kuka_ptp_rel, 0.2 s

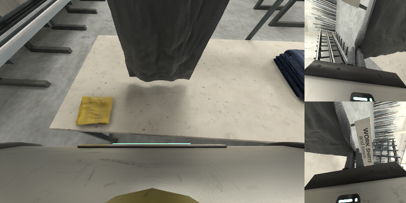R joints 118 42 -62 109 66 -103 -31, 472 -190 1363, 88 -6 -47, 47 -3 88, 5. L joints 114 26 -60 101 60 -103 -29, 490 88 1363, 88 -6 -47, -47 2 -88, 4. Torso joints 423. Base. Head 0 62. Camera 104 0 1276, 47 0 -88, 0 -100 0

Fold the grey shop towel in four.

R: GRIP(6.7)
L: GRIP(0.0)
